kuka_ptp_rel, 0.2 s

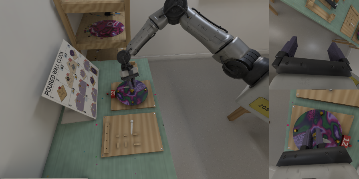R joints -12 113 -31 91 -19 58 -116, 359 -581 89, 13 56 -82, 97 -24 0, 14. L joints 70 52 -44 128 81 -89 -129, 467 191 274, 43 -39 -81, -35 -90 25, 94. Torso joints 339. Base. Camera 659 -209 659, -40 -47 -79, -76 64 1

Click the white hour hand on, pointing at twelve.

R: PTP_REL {A1 -0.45, A2 -0.25, A3 0.51, A4 -0.05, A5 -0.44, A6 0.07, A7 -0.12}
R: GRIP(0.0)
